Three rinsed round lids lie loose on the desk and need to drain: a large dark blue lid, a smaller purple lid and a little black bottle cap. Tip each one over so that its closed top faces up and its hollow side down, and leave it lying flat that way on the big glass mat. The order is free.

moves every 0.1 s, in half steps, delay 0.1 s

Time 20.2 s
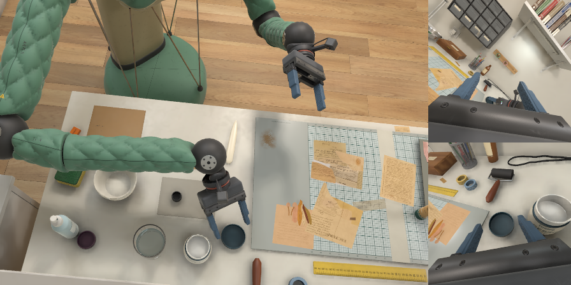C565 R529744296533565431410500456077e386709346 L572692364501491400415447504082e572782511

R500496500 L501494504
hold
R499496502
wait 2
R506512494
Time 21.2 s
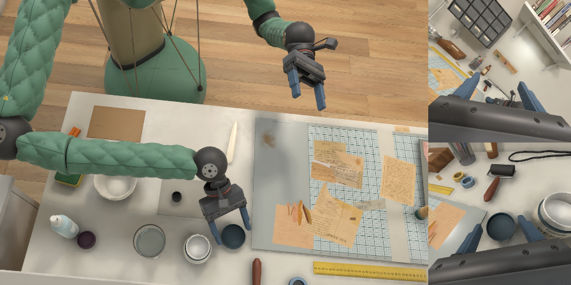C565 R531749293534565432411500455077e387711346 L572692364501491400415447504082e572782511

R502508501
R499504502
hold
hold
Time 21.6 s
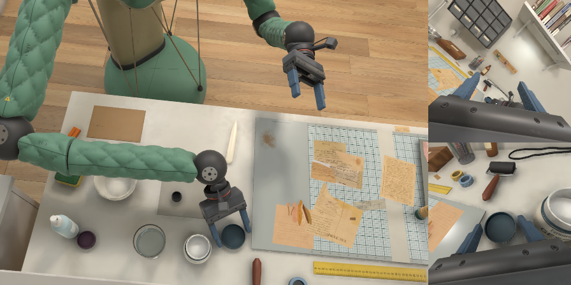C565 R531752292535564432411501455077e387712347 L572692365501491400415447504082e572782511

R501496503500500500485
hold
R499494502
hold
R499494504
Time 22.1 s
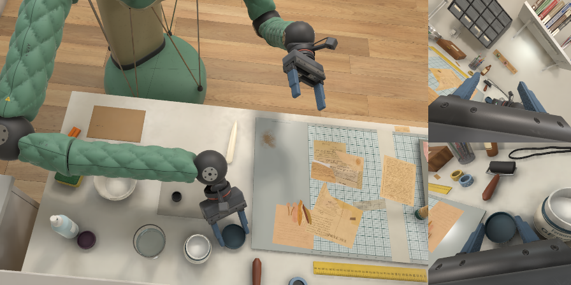C565 R532752292535564432411501455065e387712347 L572692364501491400415447504082e572782511

R497484510505502497500 L498496499497500503500
R495470517513504493500 L497496497496502505500
R496454526521508488500 L496498492494502506500
R499446531528510484500 L495498490491502508500
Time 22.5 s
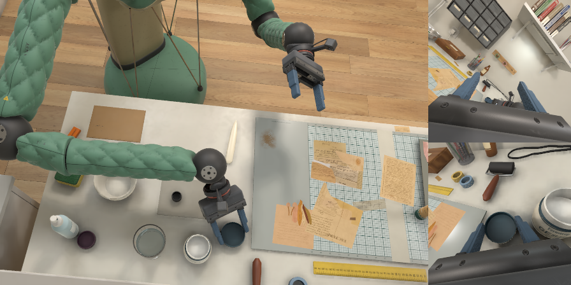C565 R531749293535566434410504457065e386711347 L572692364500490401416445505082e571783511

R504442533531512480500e504486495 L493500487490504512500
R510442535533512481500 L493498487490504513500
R516442536533512481500 L492498485487504515500
R518444535533512481500 L491498482487506515500
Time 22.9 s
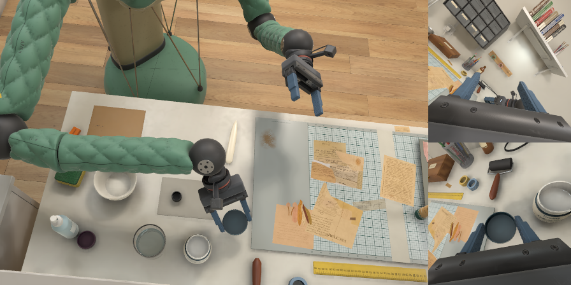C565 R532738300539574446409525467065e385708346 L571692361499483401421440511082e567784509

R519444533534512479500 L489498482486506517500
R521444534533512481500 L491498482486506517500
R520442536533512481500 L489498482485504516500
R522440536534512479500 L493498483485504516500
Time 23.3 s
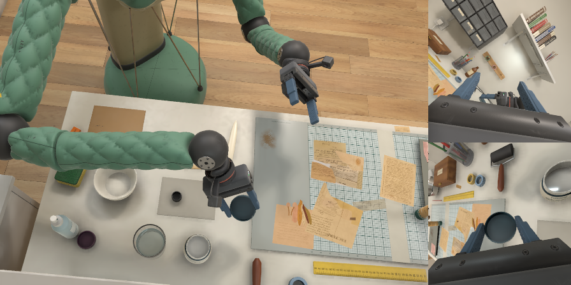C565 R535727306546580461411543483065e388708345 L569692357498474404429433520082e561786506

R520444536532512478500e516502497 L491498482487506515500e493500487
R520442536533512481500 L491498482487506515500e500496487
R520440536533512481500 L493498483486506517500e496496486
R521440534533512481500 L491498482486504517500e494498486
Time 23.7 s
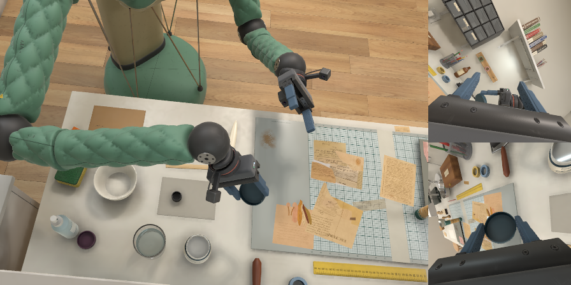C565 R539717313554580474417556501065e390707345 L567692353497465406436428528082e557787504

R521440534534512479500 L491498482486504517500e497496484
R522440536534512479500 L491498482485506514500e500494485
R522440536534512479500 L493498483485506514500e504492487
R524440537531512480500 L492498485487504515500e507492485
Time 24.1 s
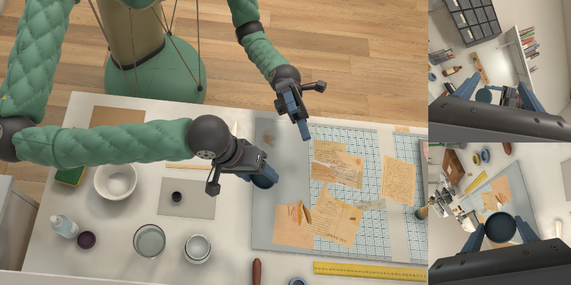C565 R543706319564576488427564523065e393708344 L565693348499456410446424538082e555787502

R528446538531512480500 L492498487489504515500e509490486
R535454542531512480500 L493498487490504513500e510490487
R544470547528510484500 L497498491491504510500
R546486546521508486500 L496498492491504508500
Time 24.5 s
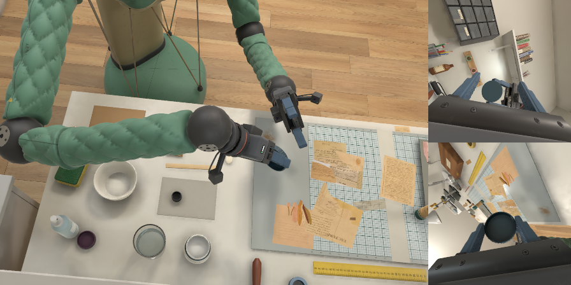C565 R549694326573568499440566544065e397711344 L564693345501448415456423546082e556786500

R532494531511504491500
R510496514
L497496503
hold
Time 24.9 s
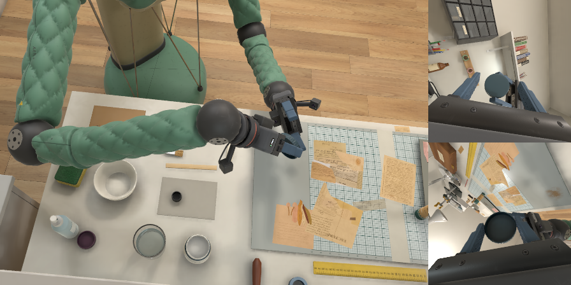C565 R556692333579562503447564556065e402715345 L563693343502444417461423551082e557785499

L499496502
R501498503
R503498503
hold
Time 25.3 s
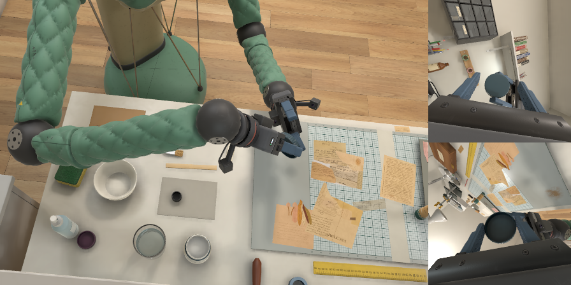C565 R556692334579562503447564555065e402715345 L563693343502444417461423551082e556785498

hold
hold
L492490485
R501498504 L484482470497498501500
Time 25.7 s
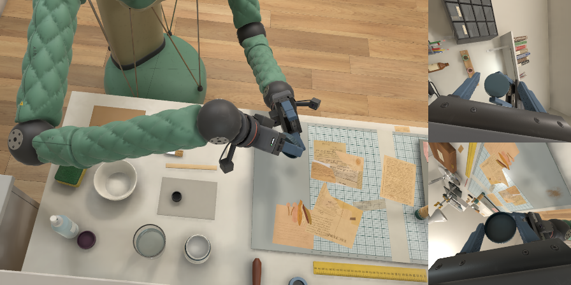C565 R557692334579562503447564555065e402715345 L563693343502444417461423551082e556785498

L482480465
L484484472
L490488484
L492494493
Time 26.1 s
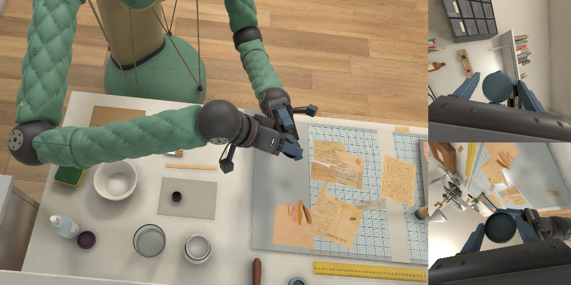C565 R557693334579562504447564555065e402715345 L559690335503443418461424551082e552783491

L496496499
hold
R499496502
L499498502500500500480
hold
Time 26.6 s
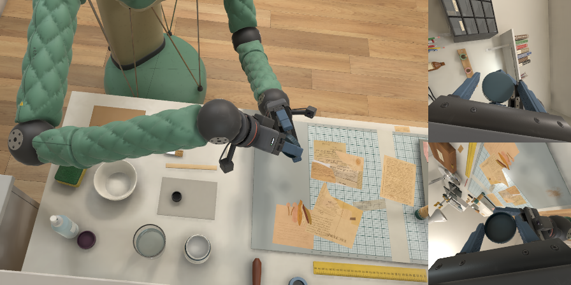C565 R557692334579562503447564555065e402715345 L559690335503443418461424551082e551783490

L499496504
hold
R501496503500500500517
hold
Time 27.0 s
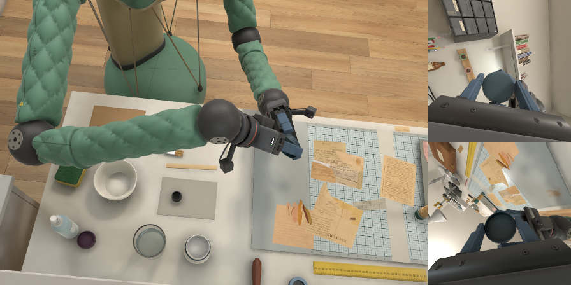C565 R557692334579562504447564555065e402715345 L559690335503444418460424551066e551783490

hold
hold
R497496503 L501498503501500498500
R484492497495498503500 L500502500504500495500
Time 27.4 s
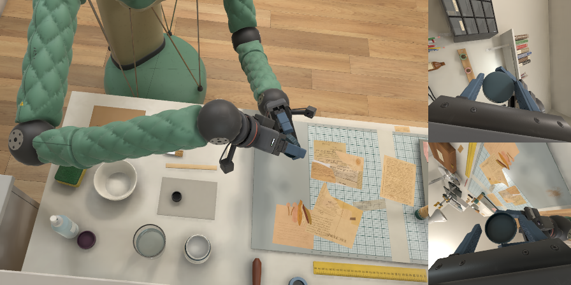C565 R557692334579562504447564555082e402715345 L559690335503444418460424551066e551783490

R469488490487494507500 L501510498510500488500
R456494486480490511500 L499516496516500482500
R449508488475488513500 L501522496519500479500
R446524492471486514500 L500524494522500476500
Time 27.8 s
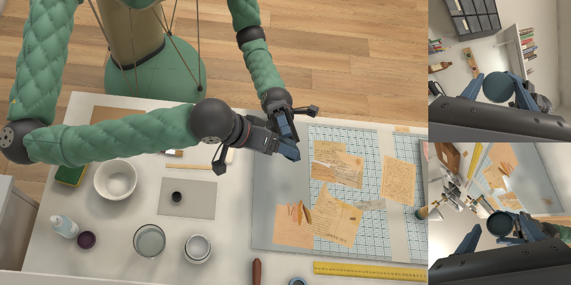C565 R550692331575566501441566546082e398712345 L559693333498451413453424545066e555782491

R447536494470484516496 L502528492525500472500
R447544496469484518500 L502528492526502470500
R447544496470484516490 L502530492525502472500
R446544498468484515500 L504530493525500472500
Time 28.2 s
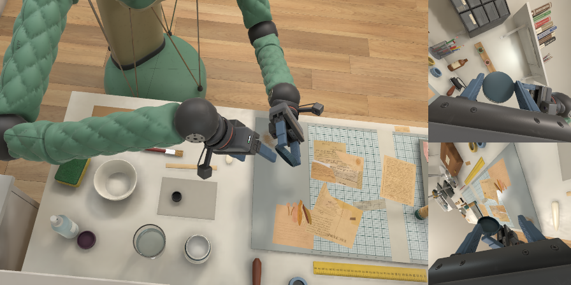C565 R539700329568573494430567524072e388709345 L559699331489468406438428532066e567778494

R447544496468484515494 L500530492523500472500
R447540496470484516500 L502528494523500472500
R447540496469484518494 L504528495525500472500
R447542496467484517500 L506530495525500472500
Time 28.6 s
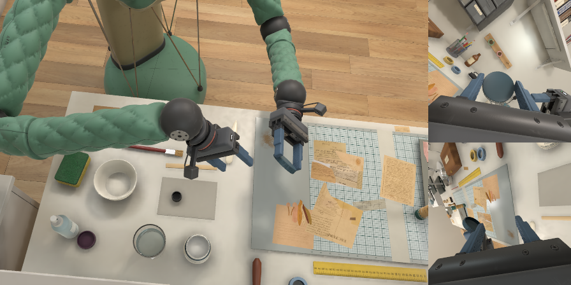C565 R529708328562577485422563503066e376706348 L560706330485485402426436521066e578772495

R447542496467484517495 L504530495525502472500
R447542494470486516500 L504532495525502472500
R447542496470484516494 L506530495525500472500
R447542496468484515500 L508532496526500470500
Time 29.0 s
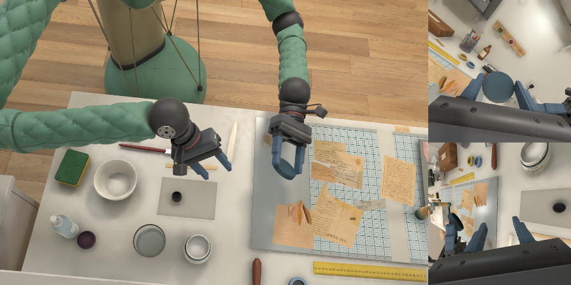C565 R516719326554580472416549479049e366703351 L561714328484508402413451510066e588764494

R449538497468484515495 L506530495525500472500e541450481
R449540495470486516500 L506532495525500472500e539450481
R449540495470484516500 L507538498525500472500
R449540495468484515500 L506546500525500472500
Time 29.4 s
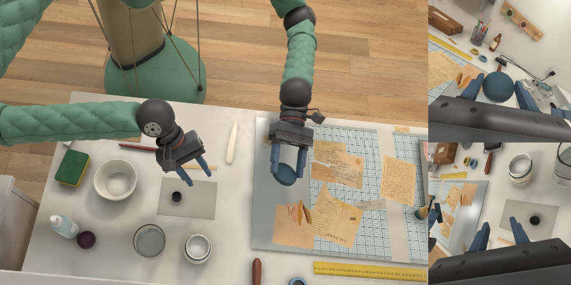C565 R506728325549578461415533460044e355700355 L562721326488529405405469502066e596755492

R447538494467484517500 L506552500525500472500
R449538497470486516500 L504564501525500472500
R453536496471486514500 L503578503523500474500
R459532498475488513500 L505578504520500477500
